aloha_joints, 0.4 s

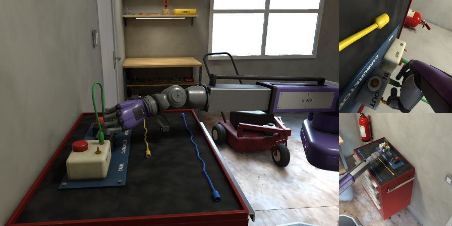R joints -39 96 213 23 -19 -99, 756 574 73, 94 14 -31, -13 99 6, 8, tips 17 29 104, 18 67 105, 6 35 85, -9 30 76, -18 31 66. Torso joints 536. Camera 334 1229 363, 30 -90 -31, -95 -32 -1
[-0.680, 1.668, 0.213, 0.404, -0.334, -1.734, 0.08, 0.017, 0.029, 0.104, 0.018, 0.067, 0.105, 0.006, 0.035, 0.085, -0.009, 0.030, 0.076, -0.018, 0.031, 0.066, 0.536]

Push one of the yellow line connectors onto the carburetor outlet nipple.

[-0.697, 1.683, 0.186, 0.246, -0.342, -1.540, 0.08, 0.017, 0.029, 0.104, 0.018, 0.067, 0.105, 0.006, 0.036, 0.086, -0.009, 0.031, 0.077, -0.018, 0.032, 0.071, 0.536]
